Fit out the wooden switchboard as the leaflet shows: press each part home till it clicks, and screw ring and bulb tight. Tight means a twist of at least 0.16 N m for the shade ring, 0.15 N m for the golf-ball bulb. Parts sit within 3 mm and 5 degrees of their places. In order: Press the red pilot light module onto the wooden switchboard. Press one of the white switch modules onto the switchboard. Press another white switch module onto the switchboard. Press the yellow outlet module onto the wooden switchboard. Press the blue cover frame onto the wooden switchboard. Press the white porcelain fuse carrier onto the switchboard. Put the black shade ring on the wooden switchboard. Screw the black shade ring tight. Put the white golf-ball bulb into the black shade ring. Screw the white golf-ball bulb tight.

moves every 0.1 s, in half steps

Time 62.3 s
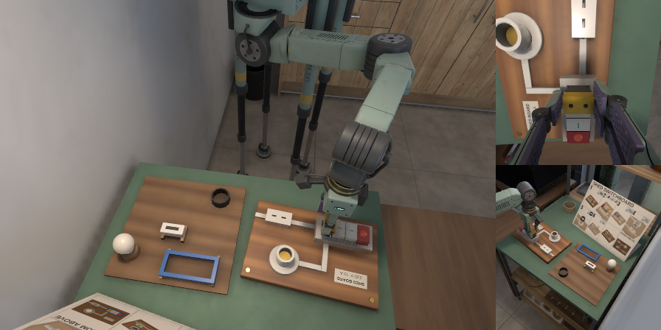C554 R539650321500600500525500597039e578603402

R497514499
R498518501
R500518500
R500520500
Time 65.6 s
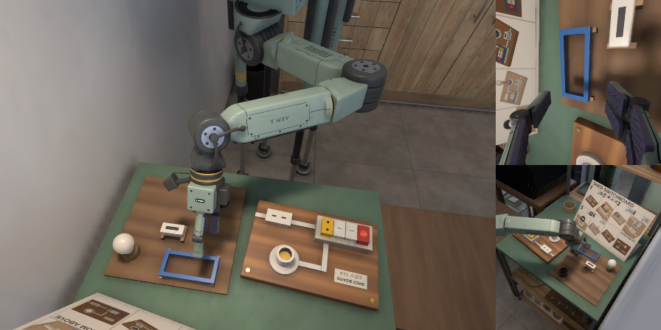C554 R468653311489589455514546588072e555606378

R461526470540500494500
R484526469545500488500
R491526471544500486500
R490522476538500488500
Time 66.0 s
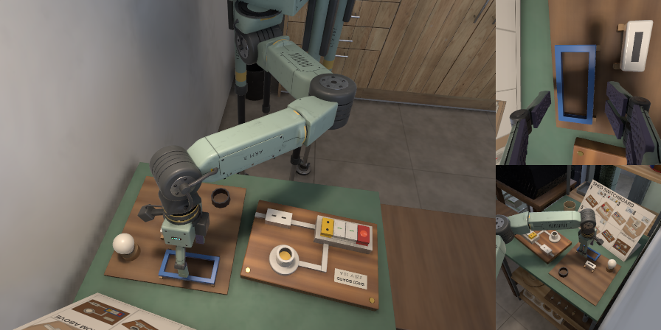C554 R462658304496599485516515598072e536607367

R495516483529500491500
R497510490517500495500
hold
hold
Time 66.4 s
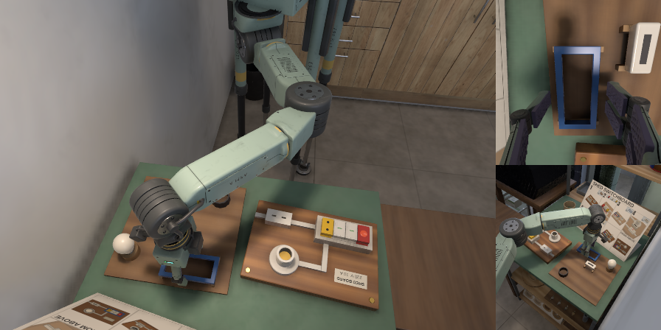C554 R461661302500600501516499599072e526608364

hold
R501500497
hold
R500506500
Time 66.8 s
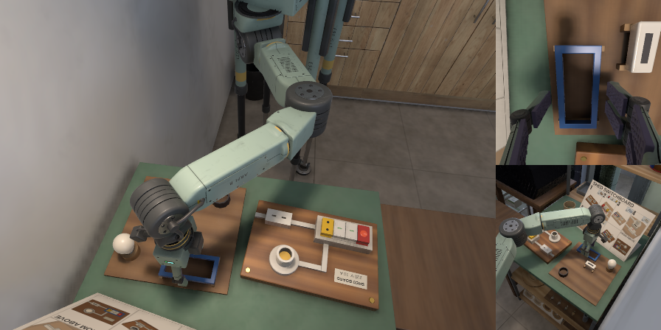C554 R461661302500600500516500599072e526608364

R500514500
R499522498
R499522498
R497516499500500500460
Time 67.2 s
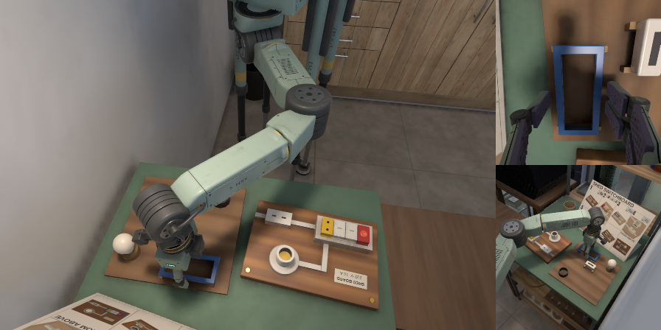C554 R461665302500600500516500599072e526610364

R500508500500500500460
R500502500500500500460
R500500500500500500460
R500500500500500500460
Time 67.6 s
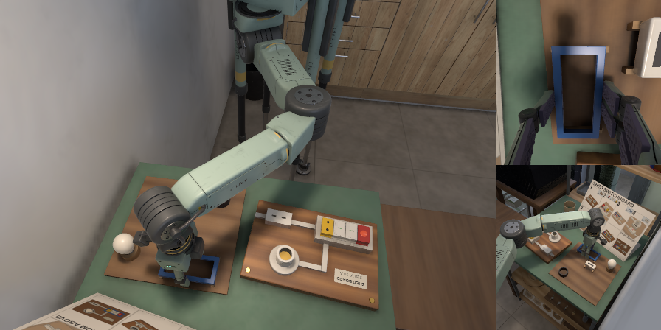C554 R461666302500600500516500599060e526610364

R500500500500500500490
R500500500500500500490
R500500500500500500490
R502484499
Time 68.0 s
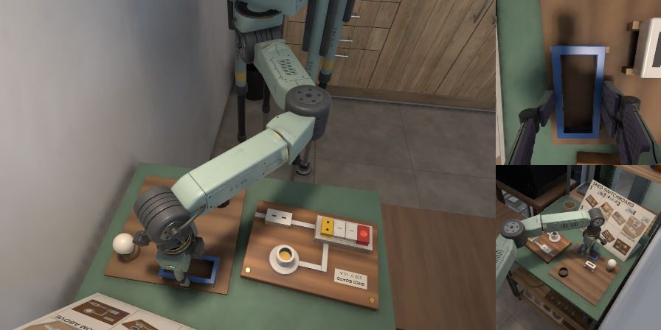C554 R461666302500600500516500599059e526610364

R504458499
R518430503
R540410508
R573416513500502500500
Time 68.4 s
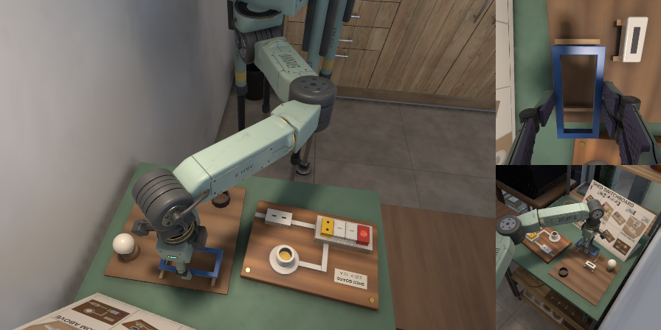C554 R465652302500600500516500599059e529603366

R598442518
R617468520502504499500
R626488521502504499500
R629498523502504499500
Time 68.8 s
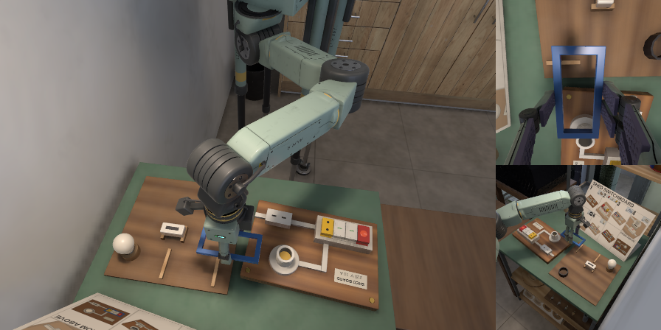C554 R489643307500600499518501598059e547599374

R626502521502504499500
R626502521502504499500
R627502523
R627500523500504500500e564486564
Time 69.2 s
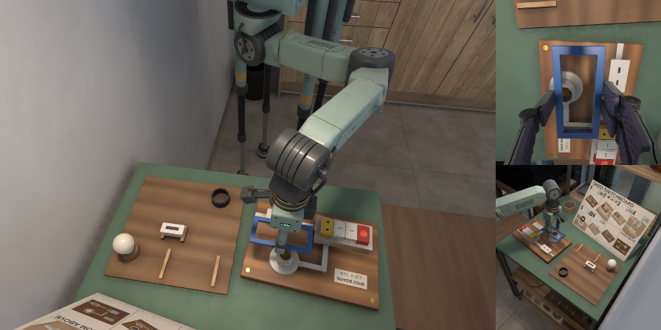C554 R516644312499600500521500598059e564601386

R624502522e555482562
R622504521500504500500
R619514519
R600526517501502497500
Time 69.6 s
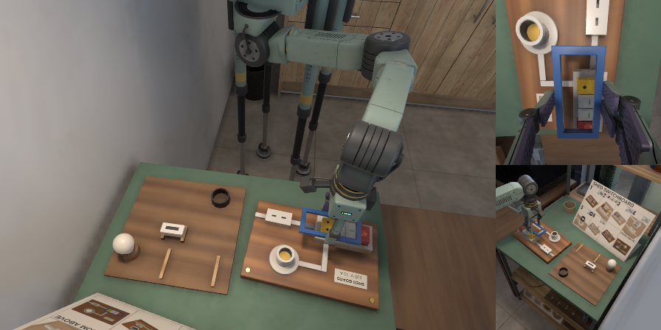C554 R543645317499600499524501597059e576600400

R556538512
R526536504
R506518500
hold
